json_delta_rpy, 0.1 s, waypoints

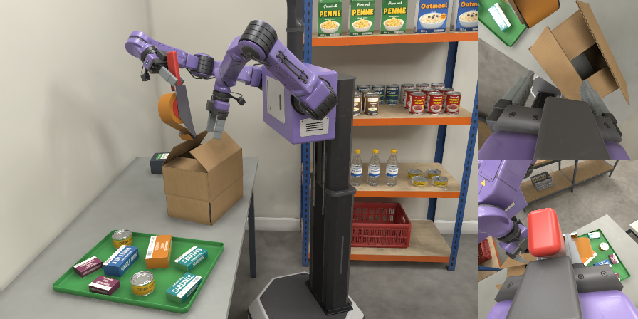R 493 23 548, -53 62 -57, 69 71 13, 26. L 370 -20 340, 28 2 -96, 6 -100 0, 94. Base. Camera 635 1448 777, -22 -91 -35, -97 25 -4

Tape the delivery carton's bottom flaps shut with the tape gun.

{"right": {"position": {"x": 8.6, "y": 3.5, "z": -27.2}, "rotation": {"roll": 1.8, "pitch": -2.0, "yaw": -1.9}, "grip": 0.00}, "left": {"position": {"x": 16.7, "y": -52.8, "z": 5.9}, "rotation": {"roll": -0.7, "pitch": 0.2, "yaw": 10.7}}, "base": {"forward": 0.1, "left": 0.0, "turn_left": 0.0}}
